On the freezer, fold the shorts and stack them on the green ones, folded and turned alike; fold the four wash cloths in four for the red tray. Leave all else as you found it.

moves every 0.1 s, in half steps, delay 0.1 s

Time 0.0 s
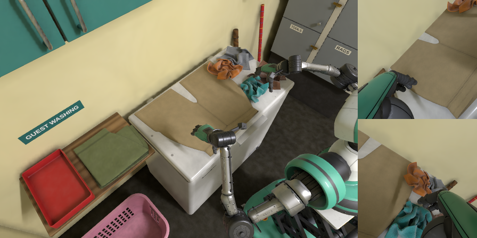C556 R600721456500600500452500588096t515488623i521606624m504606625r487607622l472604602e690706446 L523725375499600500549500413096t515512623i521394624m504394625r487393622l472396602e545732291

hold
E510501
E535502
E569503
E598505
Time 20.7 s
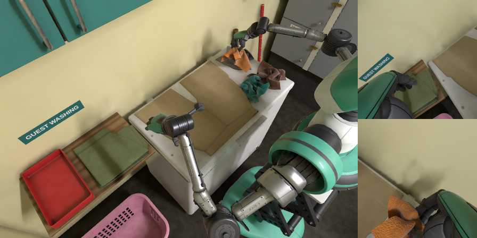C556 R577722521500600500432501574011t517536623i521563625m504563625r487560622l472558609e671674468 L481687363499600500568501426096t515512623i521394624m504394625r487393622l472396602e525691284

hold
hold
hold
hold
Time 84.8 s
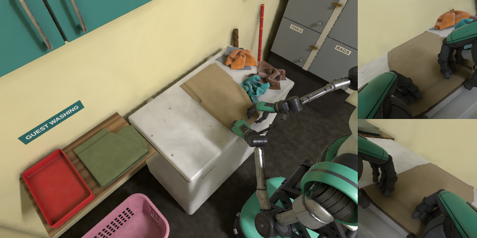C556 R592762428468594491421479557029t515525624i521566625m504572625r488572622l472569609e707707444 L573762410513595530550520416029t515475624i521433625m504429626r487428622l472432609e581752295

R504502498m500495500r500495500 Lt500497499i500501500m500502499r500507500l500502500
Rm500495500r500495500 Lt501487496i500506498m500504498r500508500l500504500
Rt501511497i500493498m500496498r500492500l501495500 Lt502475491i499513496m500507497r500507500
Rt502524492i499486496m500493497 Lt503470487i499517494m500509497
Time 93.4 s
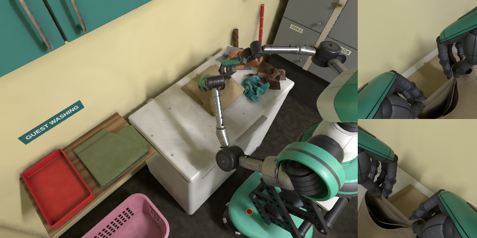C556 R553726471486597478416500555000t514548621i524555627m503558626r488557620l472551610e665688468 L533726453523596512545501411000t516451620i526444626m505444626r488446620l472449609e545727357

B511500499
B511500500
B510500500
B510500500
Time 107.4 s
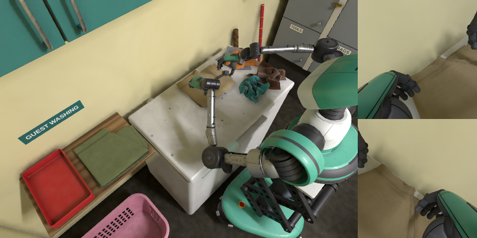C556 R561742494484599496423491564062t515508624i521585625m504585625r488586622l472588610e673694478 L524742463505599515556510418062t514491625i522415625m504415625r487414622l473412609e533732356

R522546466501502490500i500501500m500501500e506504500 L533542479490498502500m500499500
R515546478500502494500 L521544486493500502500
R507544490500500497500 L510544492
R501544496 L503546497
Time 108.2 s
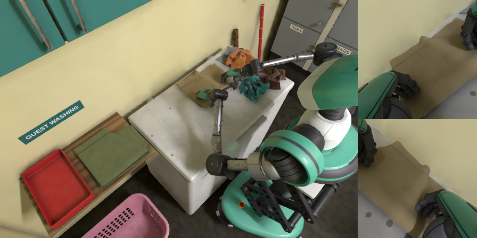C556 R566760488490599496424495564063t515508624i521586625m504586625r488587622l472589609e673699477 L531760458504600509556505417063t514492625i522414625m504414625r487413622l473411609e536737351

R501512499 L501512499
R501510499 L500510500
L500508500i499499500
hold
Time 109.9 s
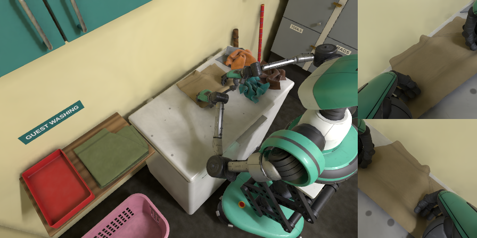C556 R566762488487599499424491564052t515514624i521580625m504583625r488580622l472582609e674700477 L530762458501599512557509418052t515486624i521420626m504418625r488419622l473418609e536738350

Rt500500501i500499500m500496500r500499500l500500499
Rt500507499i500495499r500497500l500497500 Lt500497500i500503500r500503500l500502500
R501502501t500496500i500498500m500498500r500499500l500499500 L499502499t500496500m500501500r500505500l500504500
Rm500495500 Lt501483497i500509499m500505499r500505500l500504500
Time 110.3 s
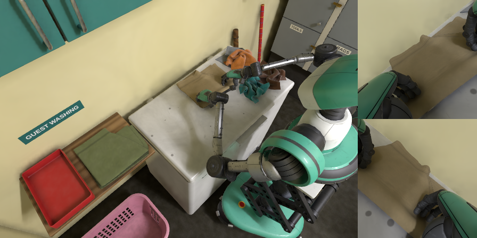C556 R566762488487599499424491564043t515521624i521577625m504581625r488577622l473578609e674700477 L530762458501599512556509418048t515484625i521422626m505420625r488422622l473421609e536738350

Lt500499500i500502500m499504500r500501500l500501500
Rt500500501i500498500m499498500r500498500l500498500 Lt500491498i500507499r500505500l500504500
Ri500498500m499495500 Lt501483496i499512498m500507500r500505500l500505500
Rt500502500 Lt502476493i499515497m500508499
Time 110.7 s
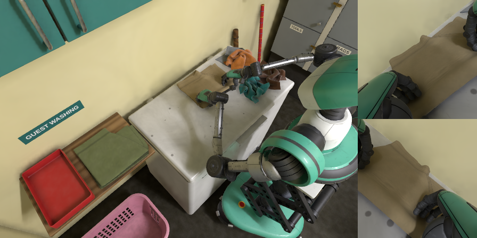C556 R566762488487599499424491564044t515518625i521575625m504579625r488576622l473577609e674700477 L530761458502599512556509418030t516471623i521429625m504424625r488426622l473425609e536738350

R501504501 Lt501485496i500510498r500505500l500504500
Rt500506499i500497500m500499500r500496500l500497500 L499504499t500496499m500504499r500505500l500504500
Rt501518496i500491498m500496499 Lt499503502i500503500m500502500r500503500l500502500
R501504501t500502500i500497500m500495500r500498500 L497504500t498510503i500499501m500501501r500500499l500499500
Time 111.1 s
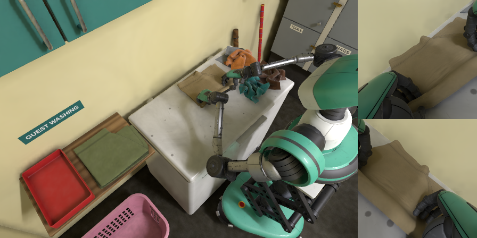C556 R566762488487599499424491564034t515526623i521572625m504577625r488572622l473574609e674700477 L530761458502599512556509418017t517463621i521434624m504429624r488430622l473430609e536738350

Lt498514503i500495501m500499501r500498499l500496500
Rt499495502m500499501r500499500 Lt498513502i500494501
Rt501513497i500493499m500497499r500497500l500497500 Li500494501
Rt502528491i499487496m500493498 Lt500501501i500500501m500502501r500501500l500502500
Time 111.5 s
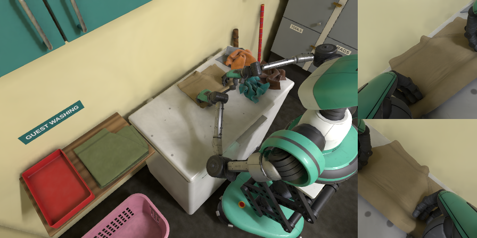C556 R565762488487599499424491564031t515527624i521570625m504575625r488571622l472573609e674700477 L530761458502599512557509418034t515477624i521429625m504429625r488428621l473426609e536738350

R501504501t504536485i499480494m500489497r500496500l500496500 Lt501494499i500502499m499500500r500505500l500505500
Rt502523490i499485495r500496500l500497500 Lt502482496i500508498m500503499l500505500
Rt500509497i500490498m500495500r500496500l500496500 Lt500499500i500501500m500502500r500501500l500500499
Rt500505499m500497500r500496500 Li500499501l500498500
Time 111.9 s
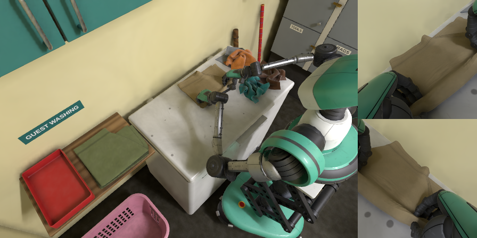C556 R565761488487599499424491564007t517545619i521565624m504568624r488567622l472569609e674700477 L530761458502599512556509418021t516467623i521433625m505431624r488432621l473431609e536738350

Rt500504499i500490498l500497500 Lt499509502i500497501m499501501r499499500
Rt500508497i500489497m500496499r500496499l500497500 Lm499501501
Rt500513495i499487497m500495499 Lt500501500
Rt501517492i499485495m500494498l500498500
Rt502524487i499480493m500491497r500497500 Lr500499501
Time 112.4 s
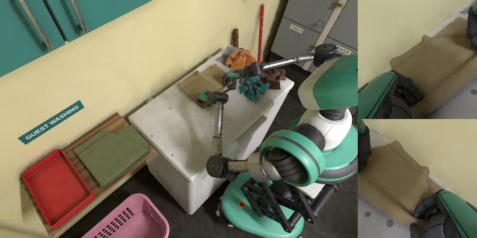C556 R565761488487599499424491564007t518544620i521564625m504566624r488564622l472564609e674700477 L530761458502599512556509418030t515475624i521431625m504431625r487431621l472428609e536738350

Rt502526486i499479492l500499500
Ri499478492r500497500l500499500
Rm501491497r500497500l500498500
Rt503525485i500476491r500496499
Rl500498500 Lm500502500
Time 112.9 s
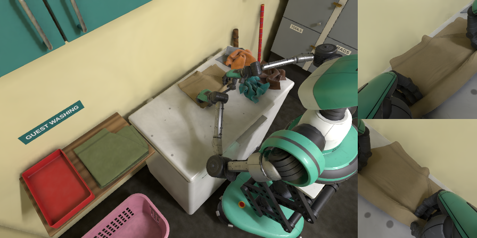C556 R565761488487599499424491564003t518546620i519565625m504564624r488562622l472561609e674700477 L530761458502599512556509418030t515475624i521431625m504431626r487430622l472428609e536738350

Rm500491497 Lr501500500
Li501498501
Ri501475491m500491497 Lr500499499
hold
Rt503525485r500497500
Rt502526485m501490496r500496500l500499500
Ri499475490 Li500500499r500501500
hold
Ri500474490
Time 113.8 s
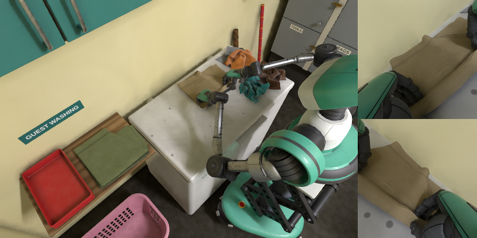C556 R565761488487599499424491564003t518546620i519565626m504564624r487561623l472560609e674700477 L530761458502599512556509418030t515475624i522430626m504431626r488430621l472428609e536738350

Li499500500
hold
hold
Rl500499500 Li500501500m499501499
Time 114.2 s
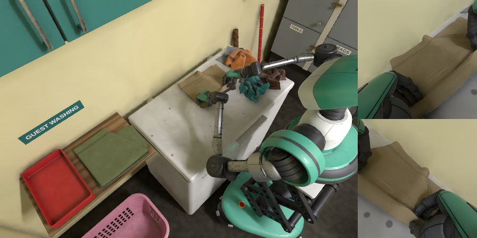C556 R565761489487599499424491565003t521546620i524564626m505563624r487560623l472560609e674700477 L530761458501599512556509418029t515475624i521431625m504431625r488431621l472428609e536738350

L499504499
R500498500500500500500 L497494500501500499500
R499484504501500501500 L494480503503500500500m500501500
R496474507503502503500 L493472505504500501500
R496468507503502503500t500527484r500498499 L493466505504498504500
R496468507503500503500 L494466503504498504500m500499500
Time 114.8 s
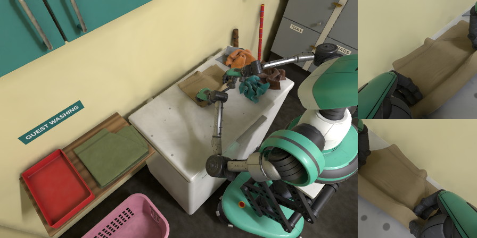C556 R565757490485599501425489565002t521546620i524564626m505563624r487559622l472559609e675699477 L529757459501599514556511418029t515475624i521431625m504432625r488431621l472428609e535737350

R495468506504500504500 L496468504506500503500
R495468506 L496470504506500503500
R495468506503502503500 L493468505506500503500
R497478506m500490497 L494478503
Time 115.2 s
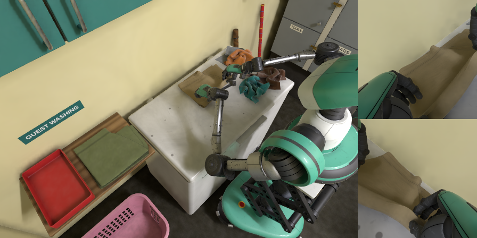C556 R564751491483599503425485565002t521546620i524564626m505563624r487558622l472559609e675697477 L528750460498598518557516419029t515475624i521431625m503431625r488431621l472428609e534736351

R500490503501500501500
hold
Ri496474490m500490496
Rl500499500
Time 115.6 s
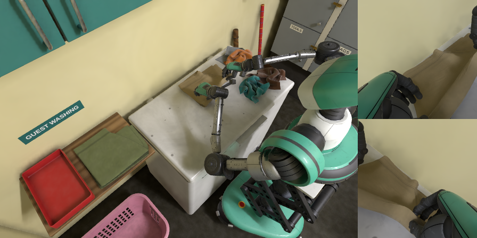C556 R563749492483598504425484565002t521546620i524564626m505562625r487558622l472559609e675697477 L527749461498598519557517419029t515475624i521431625m503431625r488431621l472428609e534735351

Rt499528484r500498500
Rt498530483m500489495
R499502499m500488495r500498500l500499500
Rt499531482
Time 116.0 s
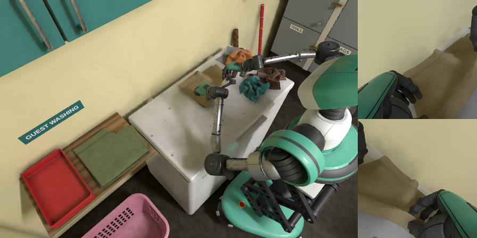C556 R563749492483598504426484565002t522544621i531561626m505563625r487557622l472558609e675697477 L527749461498598519557517419029t515475624i521431625m503431625r488431621l472428609e534735351

Rl500499500
Rr500499500
hold
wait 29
L522502485510498509500t500499500i500501500m501501500r500501501l500501500
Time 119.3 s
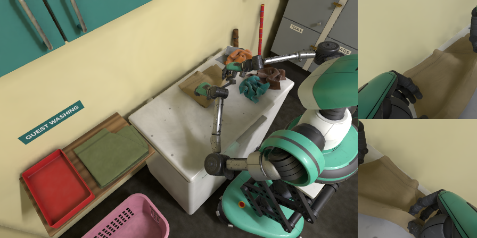C556 R563749492483598504426484565002t522545621i531561626m504563626r487556622l472557609e675697477 L527749461498598519557517419029t515475624i521431625m503431625r488431621l472428609e534735351

L541504473521498516500t500498500m501499501
L543506471523498516500t500502500i500497500m500496501r500497500l500498500
L532510480522498515500t500502500i500497500m500498500r500498500e513522455
L519522491520498513500t500509500i500491500m500493500r500491500l500492500e514518461
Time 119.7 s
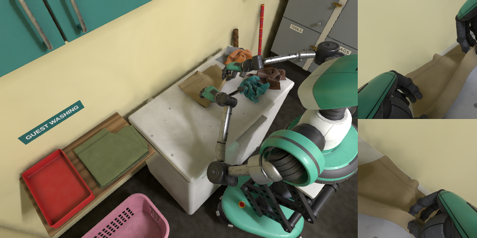C556 R563749492483598504426484565002t522545622i531561626m504563626r487556622l472557609e675697477 L535750456486593534555536424032t515476624i521430625m504429625r488429622l472427609e537741341

L508532497520498513500t500503500i500498500m500499500r500497500l500497500e517520464
Re501492501 L504532498517498510500t500507500i500494500m500494500r500493500l500494500e518518471
L504532498512498508500t500510500i500491500m500490500r500491500l500492500
L497520503t500510500r500491500l501493500
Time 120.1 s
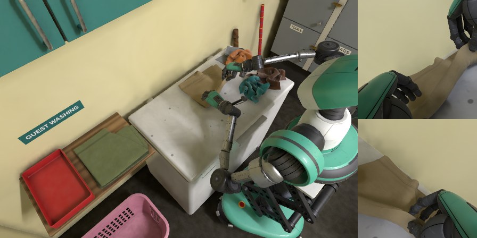C556 R563749492482598504426484565002t522545621i531561626m504563626r487556622l472557609e675696478 L536756456478587545552549430047t515484624i521422625m504422625r487421622l472419609e541745335

L493510507i500494500l501495500
L489502512l500497500
L487502515
L485500516
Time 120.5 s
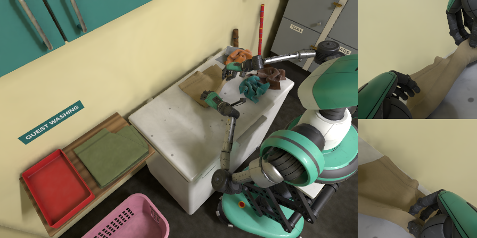C556 R563749492483598504426484565002t522545621i531561626m504563626r487556622l472557609e675696478 L533758458478587545552549431060t515490624i521416625m504416625r487416622l473413609e541745337

L487498515
L488500513
L487500515
L484498515
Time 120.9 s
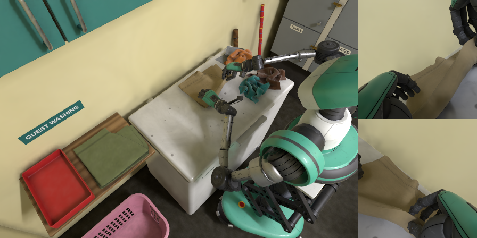C556 R563749492483598504426484565002t522545621i531561626m504563626r487556622l472557609e675696478 L530758462478587545552549431060t515491624i521416625m504416625r487416622l473413609e541744339

L485498516
L485500516
L487500515
L492500509
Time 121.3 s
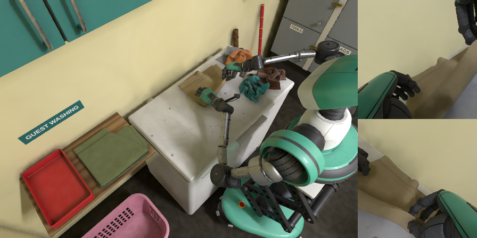C556 R563749492483598504426484565002t522545621i531561626m504563626r487556622l472557609e675696478 L527758465478587545552549430060t515491624i521416625m504416625r487416622l473413609e540743342

L497500503
hold
hold
Lt501499500
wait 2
Lt500498500i500501500r500504500l500504500
L500502500501500501500t500490500i500505500m500503500r500506500l500506500
Lt500497500i500502500m500502500r500502500l500501500
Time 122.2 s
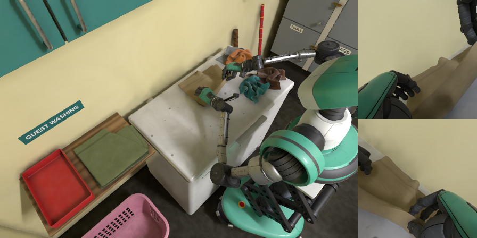C556 R563749492483598504426484565002t522545621i531561626m504563626r487556622l472557609e675696478 L527758466478586545552550431059t515490624i521417625m504416625r487418622l473416610e540743343

L501504499t500495500i500505500m500505500r500504500l500503500
L501502499501502499500i500504500m500505500
L500502497t500490499i500505499m500502499r500504500l500505500
L499502499t501476495i500512498m500505498r500504500l500504500
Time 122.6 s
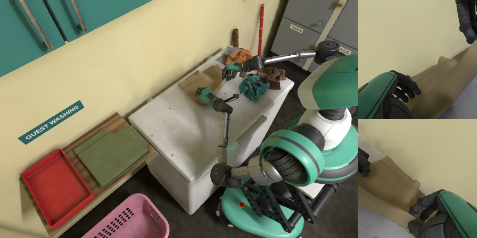C556 R563749492483598504426484565002t522545621i531561626m504563626r487556622l472557609e675696478 L527759465478586546552550431048t515485624i521422625m504421625r488422622l473420610e540743342

L500502500t500498500i500504500m500505500r500505500
L501502499t500502501i500502501m500504501l500503500
L501502499t499505502i500501501m500503501r500505500l500504500
L500502497m500504501r500503500
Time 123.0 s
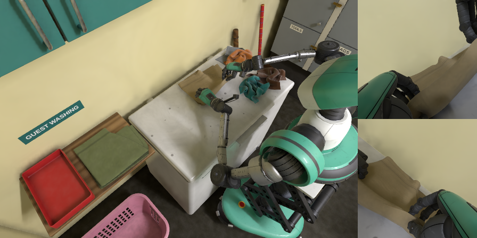C556 R563749492483598504426484565002t522545621i531561626m504563626r487556622l472557609e675696478 L527759465479586546552550431036t515478624i521428625m504426625r488427622l473424610e541744341

L500502497t500493499i500504499m500502499r500504500l500506500
L501502499t502479494i500511497m500506498r500504500l500506500
L501502499t500498501i500504501m500505500r500505500l500503500
L501504499t500501502m500503501l500503500
